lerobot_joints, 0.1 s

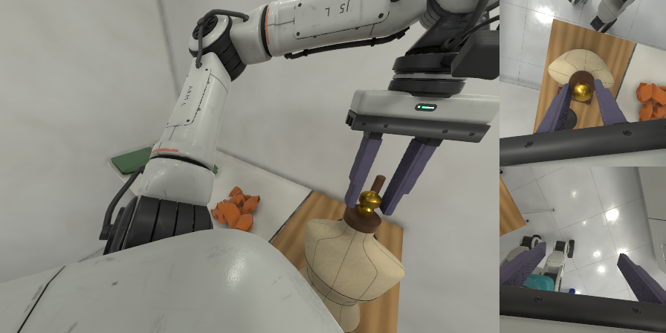R joints -15 130 44 111 134 -95 44, 344 -276 375, 0 0 -100, 0 -100 0, 128. L joints 150 45 -121 106 -44 96 105, 357 214 377, -5 -3 -100, -80 60 2, 41. Torso joints 372. Base. Head 70 30. Camera 100 85 566, 29 81 -50, 94 -34 0
{"right_j1.pos": -15.4, "right_j2.pos": 129.7, "right_j3.pos": 44.1, "right_j4.pos": 110.7, "right_j5.pos": 134.0, "right_j6.pos": -94.9, "right_j7.pos": 43.8, "right_grip.pos": 100, "left_j1.pos": 150.4, "left_j2.pos": 44.5, "left_j3.pos": -120.6, "left_j4.pos": 105.8, "left_j5.pos": -44.4, "left_j6.pos": 95.8, "left_j7.pos": 105.0, "left_grip.pos": 32, "t1.pos": 371.9, "forward.pos": 0.0, "left.pos": 0.0, "turn_left.pos": 0.0, "pan.pos": 70.1, "tilt.pos": 30.1}

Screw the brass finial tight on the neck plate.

{"right_j1.pos": -15.3, "right_j2.pos": 129.8, "right_j3.pos": 44.2, "right_j4.pos": 110.5, "right_j5.pos": 134.1, "right_j6.pos": -95.1, "right_j7.pos": 43.7, "right_grip.pos": 100, "left_j1.pos": 151.4, "left_j2.pos": 44.4, "left_j3.pos": -119.8, "left_j4.pos": 107.7, "left_j5.pos": -46.5, "left_j6.pos": 95.4, "left_j7.pos": 126.7, "left_grip.pos": 32, "t1.pos": 370.5, "forward.pos": -0.3, "left.pos": 0.0, "turn_left.pos": 0.0, "pan.pos": 70.0, "tilt.pos": 30.1}
